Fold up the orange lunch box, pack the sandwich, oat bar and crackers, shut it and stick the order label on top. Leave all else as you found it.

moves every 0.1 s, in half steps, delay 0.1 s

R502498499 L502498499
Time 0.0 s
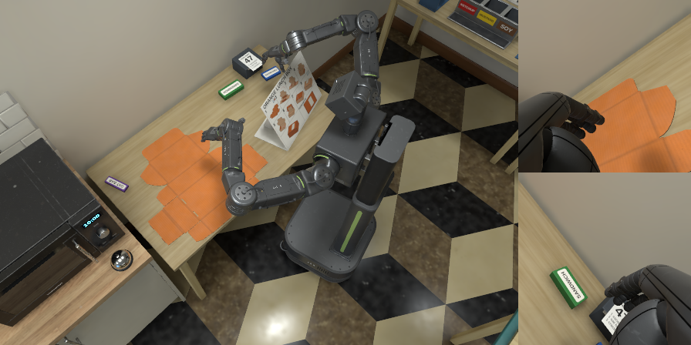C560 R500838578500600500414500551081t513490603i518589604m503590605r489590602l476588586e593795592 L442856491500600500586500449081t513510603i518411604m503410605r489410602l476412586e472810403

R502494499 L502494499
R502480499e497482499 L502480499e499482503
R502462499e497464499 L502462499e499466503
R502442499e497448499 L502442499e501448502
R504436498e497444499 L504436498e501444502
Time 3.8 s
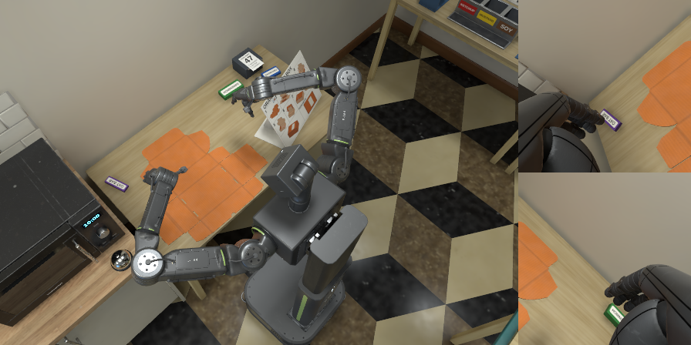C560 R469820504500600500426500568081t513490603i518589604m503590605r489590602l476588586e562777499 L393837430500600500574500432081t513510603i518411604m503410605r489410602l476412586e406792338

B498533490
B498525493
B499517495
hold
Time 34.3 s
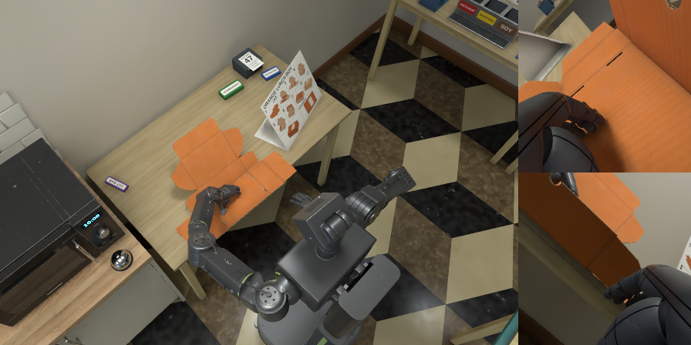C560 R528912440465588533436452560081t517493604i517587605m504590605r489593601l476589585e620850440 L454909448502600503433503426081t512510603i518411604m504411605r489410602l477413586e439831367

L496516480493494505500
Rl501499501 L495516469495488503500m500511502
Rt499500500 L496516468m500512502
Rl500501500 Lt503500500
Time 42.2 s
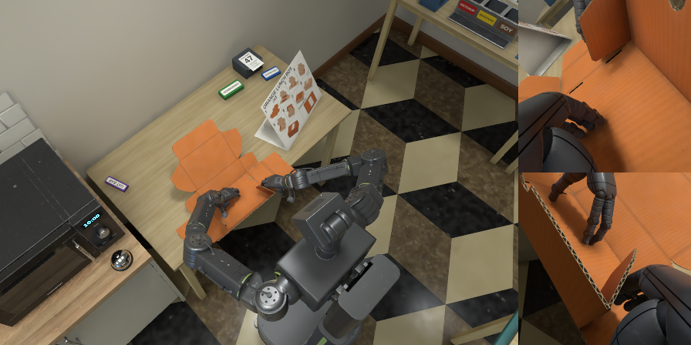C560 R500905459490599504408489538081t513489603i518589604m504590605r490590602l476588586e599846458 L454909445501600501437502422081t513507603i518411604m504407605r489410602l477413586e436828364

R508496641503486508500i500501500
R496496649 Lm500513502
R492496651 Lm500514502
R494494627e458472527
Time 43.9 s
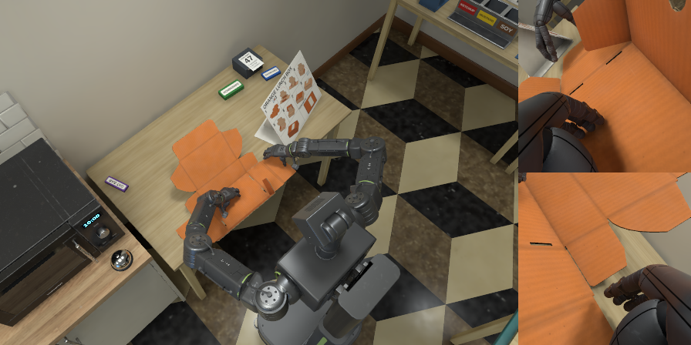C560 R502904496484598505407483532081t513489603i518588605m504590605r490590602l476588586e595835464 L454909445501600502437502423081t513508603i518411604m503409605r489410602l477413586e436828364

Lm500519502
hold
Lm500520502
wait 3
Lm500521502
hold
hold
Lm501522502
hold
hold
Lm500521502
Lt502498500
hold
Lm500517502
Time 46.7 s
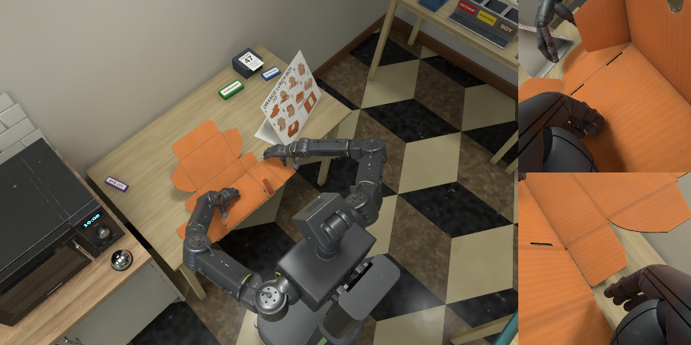C560 R502904496484598505407483532081t513489603i518588605m504590605r490590602l476588586e595835464 L454908445502600503437503423081t513508604i518411604m504415606r489410602l477413586e435829363

Lt500503499m497501502
Lt500503499m497500502
Lm497499501
Lm497499501
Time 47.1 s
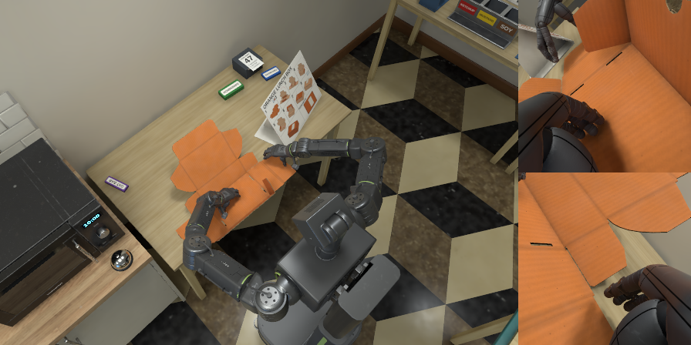C560 R502904496484598506407483532081t513489603i518588605m504590605r490590602l476588586e595835464 L454908445502600503437503423081t513511603i518411604m504414606r489410602l477413586e435829363

Lt500499500m497498501
Lm496498501
R497500500 Lm496497501
R482500518 Lm496496501
R457500544 Lm496496501
R440500564 Lm496495501
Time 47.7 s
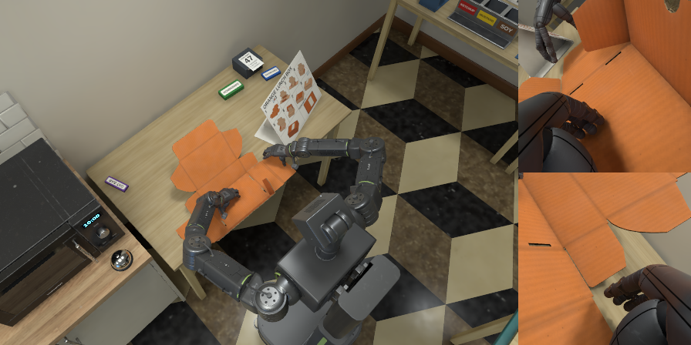C560 R501904497484598505407483532081t513489603i518588605m504590605r490590602l476588586e594835464 L453909444502600503437503423081t513511603i518411604m504413605r489410602l477413586e435829363

R434500570
R432500545502488501500 Lt500499500m496494501
R431502507502474501500 Lt500498500
R455504467502468501500 Lm496493500
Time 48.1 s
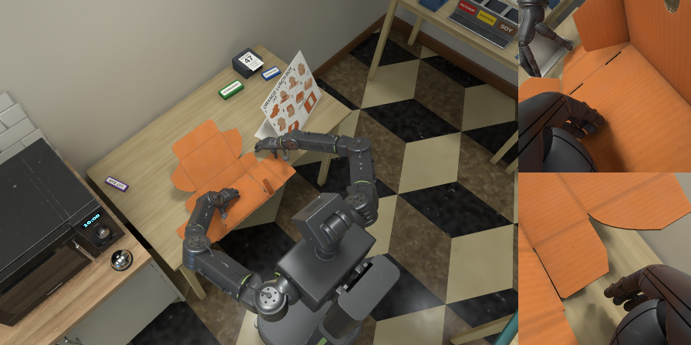C560 R491904506484599505406483530081t513489603i518588605m504590605r490590602l476588586e583838466 L453909444502600503437503423081t513510603i518411604m504413606r489410602l477413586e435829363

R491506440502470501500 Lt500497501
R522504419500476500500 Lt500496501m496493500
R535498407500482497500i505504499
R525488400498492493500i507506499 Lt500495501
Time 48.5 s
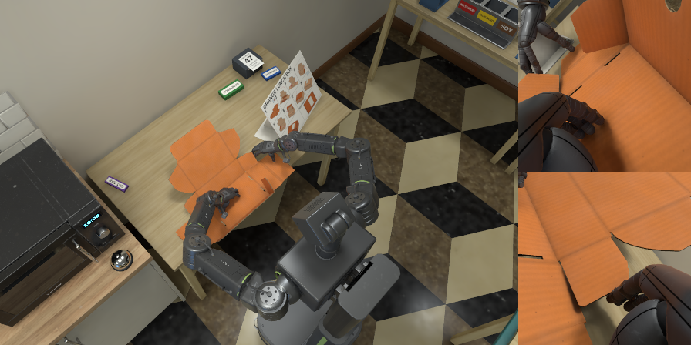C560 R490904498482598503403482516081t513489603i512585605m503590605r490590602l476588586e582840466 L453909445501600502437503422081t513509603i518411604m501411605r489410602l477413586e435829363

R505480396498502487500i508507498
R481476402498516487500 Lt501498500m499494500
R463478408498528487500i503503499 Lt501499500m500495500
R444486418496538489500 Lm500496500
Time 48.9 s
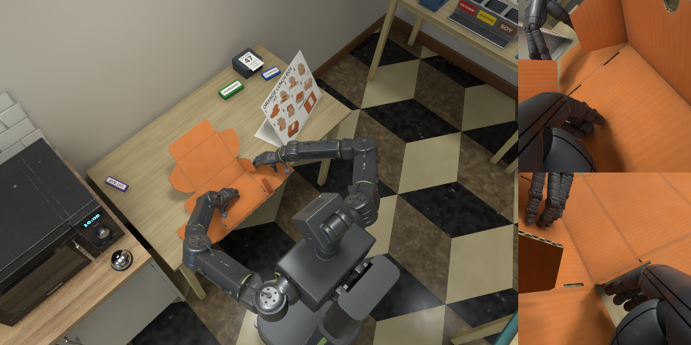C560 R490901481489599502403488520081t513489603i519591603m504590605r490590602l476588586e587837466 L453909444501600502437502422081t513506603i518411604m501409605r489410602l477413586e435828364

R428496427496546489500i501500500 Lm501496500
R425506443497550492500 Lm501497500
R426514457498548493500e411550487 Lt501499501m502497501
R434520472498546496500i500501500 Lm502498501
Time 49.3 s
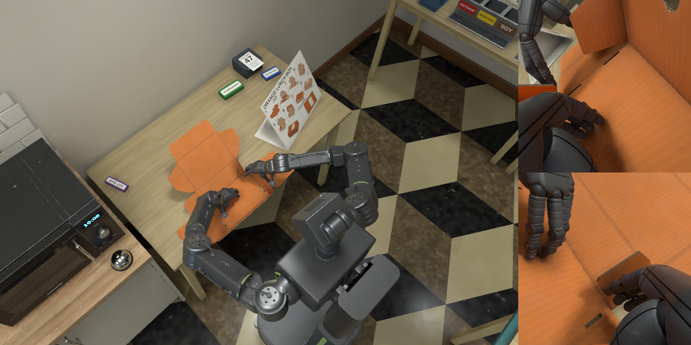C560 R481901471494600502409494541081t513489603i520590604m504590605r490590602l476588586e580843465 L453909445501600502437502422081t513506603i518411604m502408605r489410602l477413586e435828364

R441524483498542496500
R455522491498532496500i499500500 Lm502499501
R473514495498520499500
Rt501500500i499500500 Lm502500501
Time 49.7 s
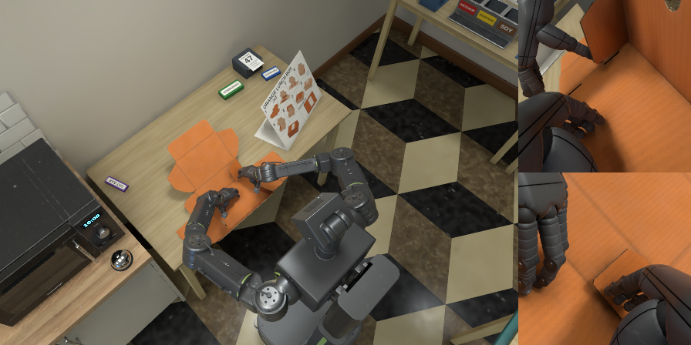C560 R472905469497600502420496560081t512489603i519589604m504590605r490590602l476588586e568850462 L453909445501600502437502422081t514506604i518411604m502408605r489410602l477413586e435828364

R498502499 Lm502501501
R519494503503486503500
R540484508505466507500t501500500i499501499 Lm502502501
R561478518505448510500
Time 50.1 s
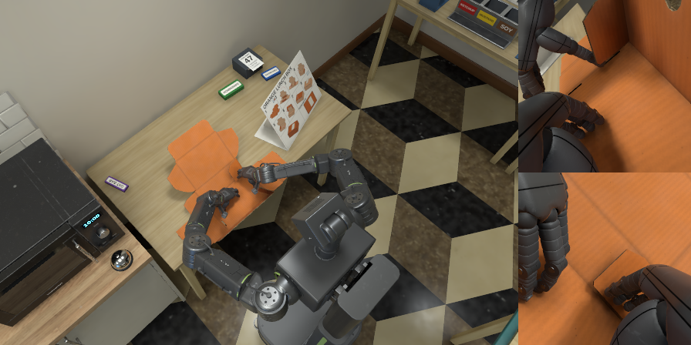C560 R472904469496600503419495559081t512490603i518589604m504590605r490590602l476588586e566851461 L453909445501600502438502422081t514506604i518411604m503408605r489410602l477413586e435828364

R569476527505438510500t500504501i499500500m500499500r500499500l500499501 Lt499500500m502503501
R569480536504434511500t500508501i500495501m500495500r500495500l500496502
R569482543504434511500 Lm502503501
R589490547504452514500i501495500m500495500r500496500l500498501 Lm502504501
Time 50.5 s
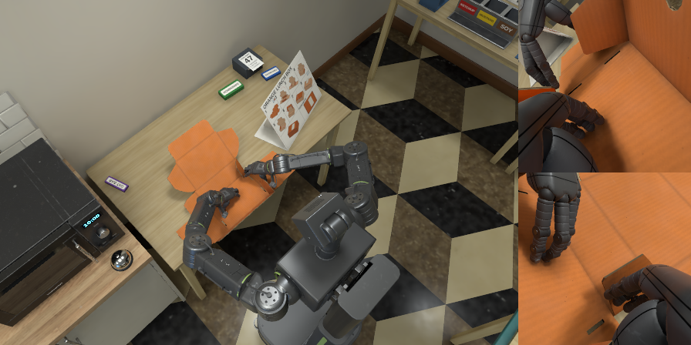C560 R482901473490599503405490530078t513495604i517585606m504587605r490587602l477585587e580843465 L453909445501600501438501422081t514507604i518411604m503408605r489410602l477413586e435828364

R618500546503474518500i500497500m500495500r500496500
R636510532503494527500t500512501i500495501m500497500r500496500l500498501 Lm502504502
R636516511506504536500t499500500i500500499m500497500 Lt499499499m502505502
R613518491506506545500t500498500i500501500
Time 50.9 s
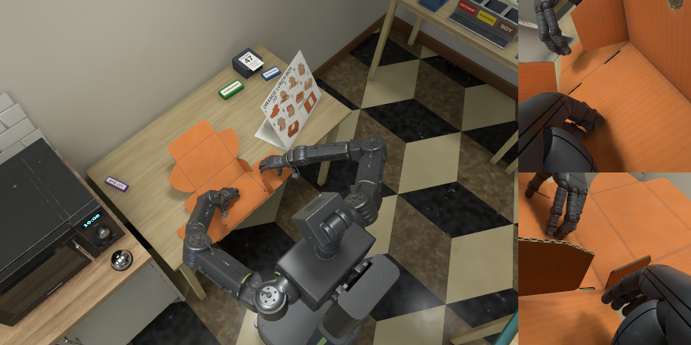C560 R500901479479598503403479514065t513503605i517579606m504582605r490582602l477583588e596834464 L453909445501600501438501422081t514507604i518411604m503408604r489410602l477413586e436828364

R590516478506502548500i500502499 Lm502505503
R574516472508500549500 Lt498499500m503506503
R568516466510500553500
R568522464511504557500 Lm502507502
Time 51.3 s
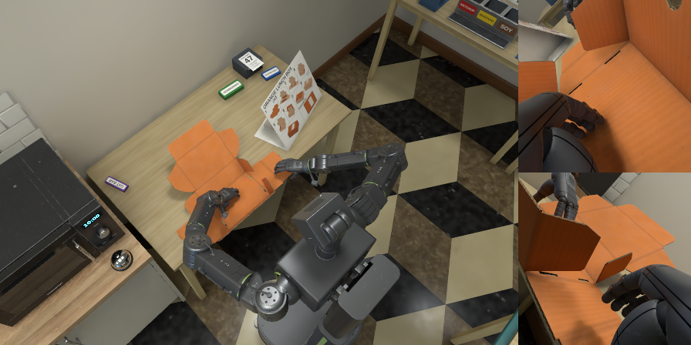C560 R513903477455589507412454515070t513498605i517581605m504581605r490581602l477582589e612834456 L453909445501600502438502422081t514507603i518411604m503408605r489410602l477413586e435828364

R562530461513514559500e536548449 Lm502508502
R552540461514526557500
R544552461516536556500
R537558463515540553500
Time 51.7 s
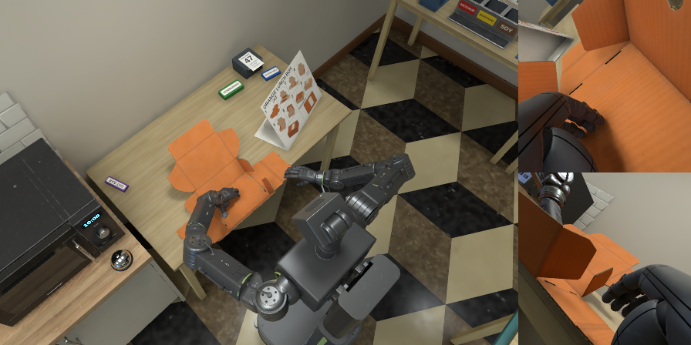C560 R522907471431570517432429516070t513498605i517581605m504581605r490581602l477582589e618840449 L453909445501600502438502422081t514508603i518411604m503409605r489410602l477413586e435828364

R528548471511532539500 Lm502508502
Lm502509502
R505512491503508508500 Lm502509503
hold
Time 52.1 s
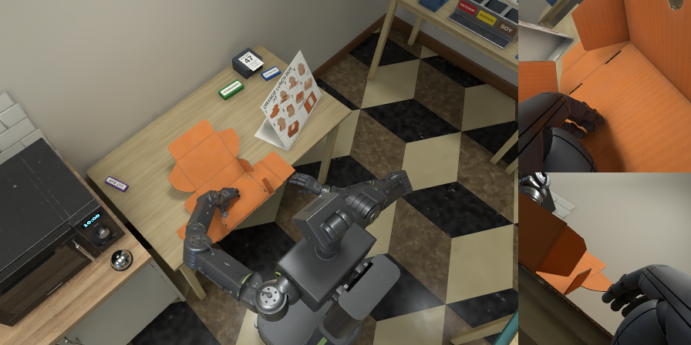C560 R526913468422553533451415521070t513498605i517581605m504581605r490581602l477582589e618854439 L453909445501600502438502422081t514508603i518411604m503409605r489410602l477413586e435828364

Lm502510503
Lt497499500
hold
hold
Lm502511502
hold
Lt497498500
Lm502511503
Lm502512503
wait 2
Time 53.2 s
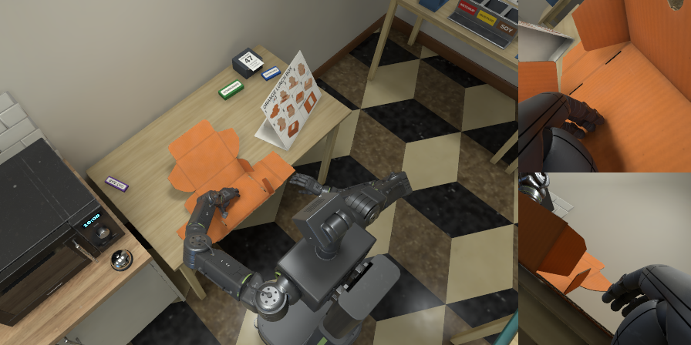C560 R526914468422553533451415521070t513498605i517581605m504581605r490581602l477582589e618854438 L453909445501600502438502422081t513508603i518411604m503409605r489410602l477413586e435828364

hold
hold
Lm502513502
hold
hold
Lm502514502
hold
hold
Lm502514503
hold
hold
hold
hold
Lm502515502
hold
hold
hold
hold
hold
Lm501516502
Lm501516502
Lm501516503
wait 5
Lt499499500m502516502
hold
hold
hold
Lt499498501m502516502
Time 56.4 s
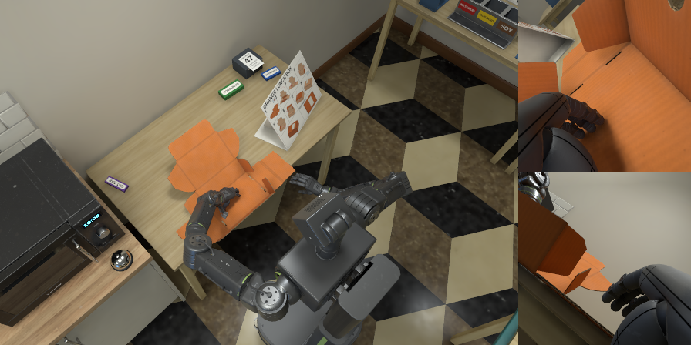C560 R526914468422553533451415521070t513498605i517581605m504581605r490581602l477582589e618854438 L454909445501600502437503422081t513508603i518411604m503410605r489410602l477413586e435829364

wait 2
R499522502 Lm502516502
R497546503500498500500
R498564506
R493568508500496500500 Lt500499500
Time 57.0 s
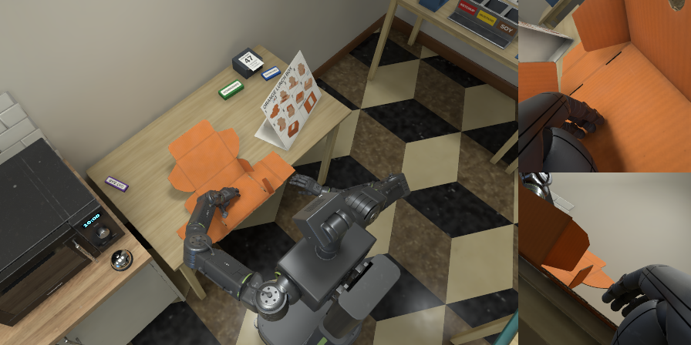C560 R526918468422553533451415520070t513498605i517581605m504581605r490581602l477582589e617856438 L454909445501600502438502422081t513508603i518411604m503410605r489410602l477413586e435828364

R480552520502498501500
R463532534503500505500
R451514548505502510500
R446500551505502510500
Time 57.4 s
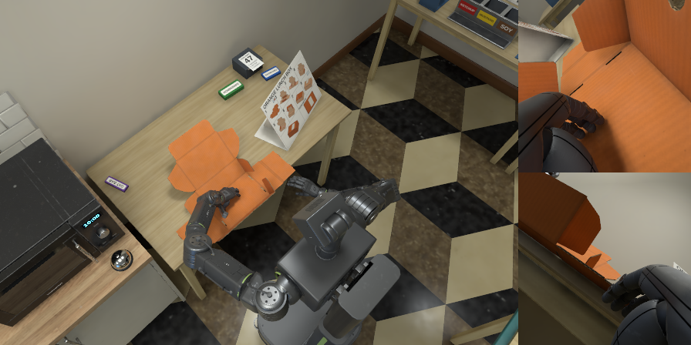C560 R523926472420551532453414519070t513498605i517581605m504581605r490581602l477582589e610864436 L454909445501600502437502422081t513508603i518411604m503410605r489410602l477413586e435828364

R458468543502494504500
R471432531500482497500
R482406518496468486500
R484398510495458478500 Lm501516502
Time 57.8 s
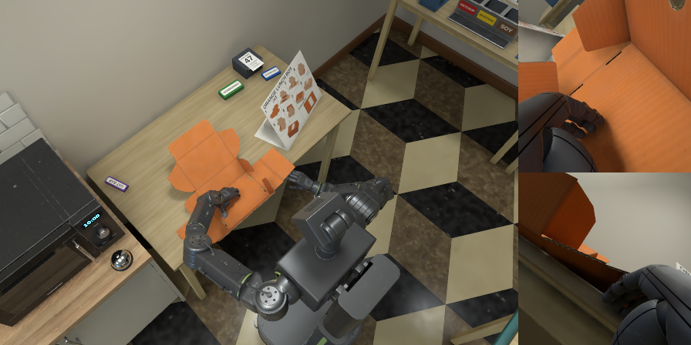C560 R517921478418549529454413516070t513498605i517581605m504580605r491576602l477582589e605866439 L454909445501600502437502422081t513508603i518411604m504410605r489410602l477413586e435828364

R477398502495454469500m499501500r498509500
R477406490493456462500r499502500
R471408475494468455500
R464410459493484449500m500502500
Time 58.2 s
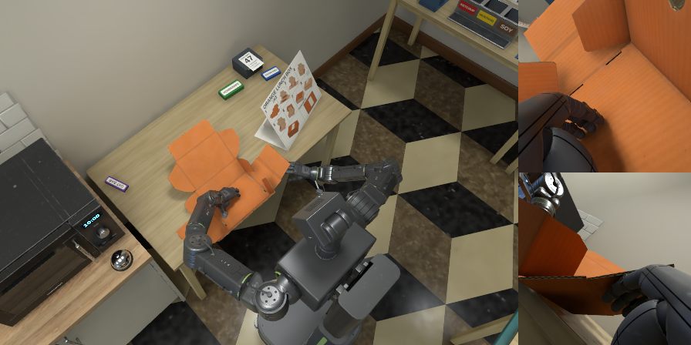C560 R513906478422562508438422506070t513498605i517581605m503580605r489581602l477582589e610849450 L454909445501600502437503422081t513508603i518411604m503410605r489410602l477413586e435828364

R453428441496496452500m500501500
R442452426498504456500
R433482419497506463500m500499500
R431504417496506470500i501502500
